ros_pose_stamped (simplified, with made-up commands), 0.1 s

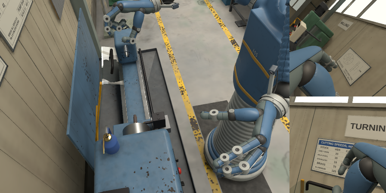R 890 100 745, 58 50 -65, 75 0 67, 22, tips 30 42 176, 31 108 178, 11 70 120, -18 65 106. L 628 609 679, 98 -8 -18, -10 -99 -9, 154, tips 26 17 196, 37 -167 199, 7 -168 200, -22 -169 194. Camera 817 930 1316, 0 -64 -76, -98 14 -11
right_pose: {position: {x: 0.8899, y: 0.1003, z: 0.7453}, orientation: {x: 0.574, y: 0.703, z: 0.414, w: 0.073}}
right_gripper: {position: 0.0216}
right_thumb: {thumb_x: 0.0297, thumb_y: 0.0418, thumb_z: 0.1760}
right_index: {index_x: 0.0310, index_y: 0.1083, index_z: 0.1783}
right_middle: {middle_x: 0.0108, middle_y: 0.0703, middle_z: 0.1196}
right_ring: {ring_x: -0.0185, ring_y: 0.0646, ring_z: 0.1064}
left_pose: {position: {x: 0.6280, y: 0.6089, z: 0.6793}, orientation: {x: -0.764, y: 0.068, z: -0.641, w: 0.002}}
left_gripper: {position: 0.1536}
left_thumb: {thumb_x: 0.0264, thumb_y: 0.0173, thumb_z: 0.1964}
left_index: {index_x: 0.0371, index_y: -0.1670, index_z: 0.1985}
left_middle: {middle_x: 0.0070, middle_y: -0.1676, middle_z: 0.1996}
left_ring: {ring_x: -0.0221, ring_y: -0.1686, ring_z: 0.1936}

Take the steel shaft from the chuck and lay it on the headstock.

right_pose: {position: {x: 0.8894, y: 0.0997, z: 0.7452}, orientation: {x: 0.573, y: 0.703, z: 0.415, w: 0.073}}
right_gripper: {position: 0.0229}
right_thumb: {thumb_x: 0.0297, thumb_y: 0.0404, thumb_z: 0.1785}
right_index: {index_x: 0.0304, index_y: 0.1108, index_z: 0.1812}
right_middle: {middle_x: 0.0109, middle_y: 0.0703, middle_z: 0.1222}
right_ring: {ring_x: -0.0185, ring_y: 0.0646, ring_z: 0.1066}
left_pose: {position: {x: 0.6278, y: 0.6083, z: 0.6797}, orientation: {x: -0.764, y: 0.069, z: -0.642, w: 0.003}}
